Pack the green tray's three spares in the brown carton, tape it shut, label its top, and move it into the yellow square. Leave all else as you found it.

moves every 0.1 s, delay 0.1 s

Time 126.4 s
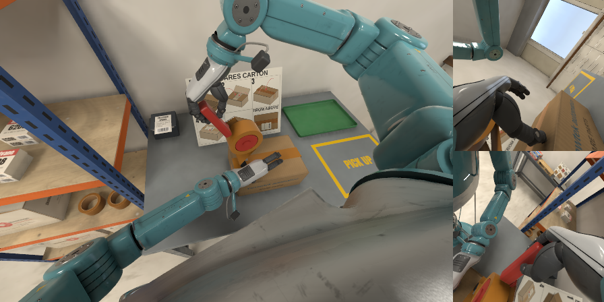C555 R489577327520598504404520481016t510533622i518563625m504566626e572542334 L534627318558565549437574476084t512501623i521403625m504402625e434601248 E471555

R479504496499500501500t509528489i502478491
R482504497500500498500
R487504498501500493500 Lt503515497
R490504498502500489500 Lt504515497
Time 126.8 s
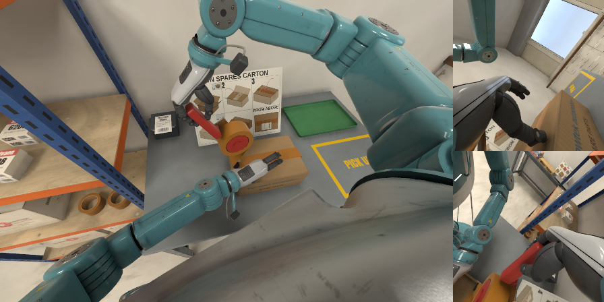C555 R483578326527596505406527481016t512533622i518563625m504565626e562541336 L534627318558565549437574476084t513501623i521403625m504402625e434601248 E471555

R491504498502500487500 Lt505515497
R489501498503500486500t505532486i502481492m501490495
R489500498503500485500
R485500497503500486500 Lt504515496
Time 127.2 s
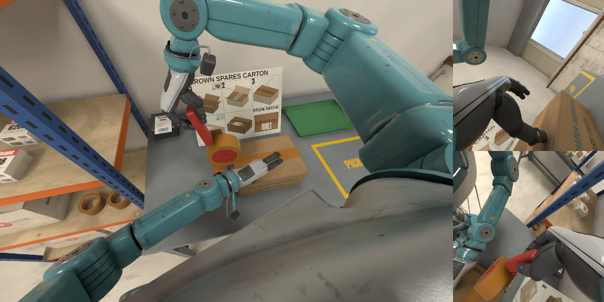C555 R479579325545589508413546482016t517530624i521561624m505561624e547538337 L534626318558565549437574476084t513501623i521403625m504402625e434600248 E471555

R481501497503500488500t502533485i499482493m500491496
R479505496503500489500e461491492
R478512495502499490500
R480518496501498489500
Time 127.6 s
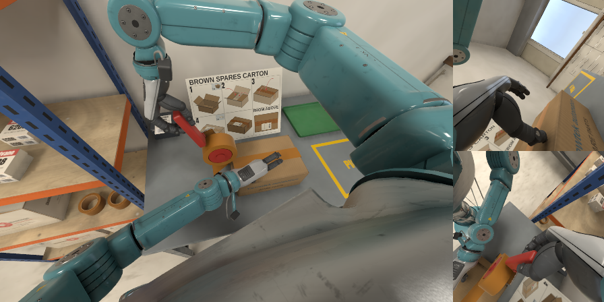C555 R471582323559580511422560484016t517530624i522561624m505562624e531536334 L534627319558565549437574477084t513501623i521403625m504402625e434601248 E471555

R483522497501498487500
R486520498502499484500 Lt503515496
R489518498503499482500 Lt500514496
R491515497504499481500e458502476 Lt505515496
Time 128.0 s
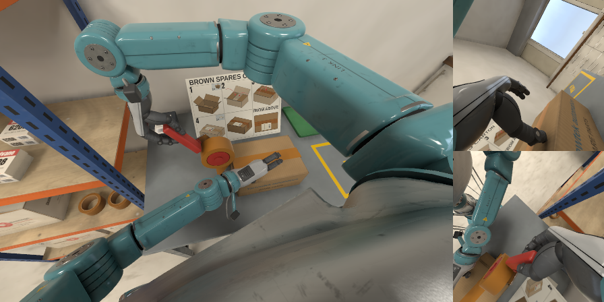C555 R466590322575565514437576484017t517530624i522561624m505562624e515539327 L534627318558565549437574476084t513501623i521403625m504402625e434601248 E471555

R492511498504499480500e459501472 Lt505515496
R493508499504499480500
R493508499503499480500
R495506499503499484500
